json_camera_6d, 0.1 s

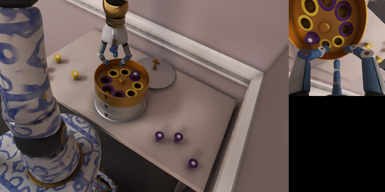R -109 -136 733, -13 63 77, -87 -44 22, 43, tips 0 -30 147, 25 14 147, -25 15 147. Base. Camera 664, 14 -63 -77
{"arm": {"position": [-0.109, -0.136, 0.733], "rotation": [-0.475, 0.642, -0.601, -0.871, -0.442, 0.216], "gripper": 0.043, "thumb": [0.000, -0.030, 0.147], "index": [0.025, 0.014, 0.147], "middle": [-0.025, 0.015, 0.147]}, "base": [0.000, 0.000, 0.000]}

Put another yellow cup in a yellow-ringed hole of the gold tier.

{"arm": {"position": [-0.161, -0.152, 0.735], "rotation": [-0.591, 0.574, -0.566, -0.795, -0.532, 0.291], "gripper": 0.043, "thumb": [0.000, -0.030, 0.147], "index": [0.026, 0.015, 0.147], "middle": [-0.026, 0.015, 0.147]}, "base": [0.000, 0.000, 0.000]}
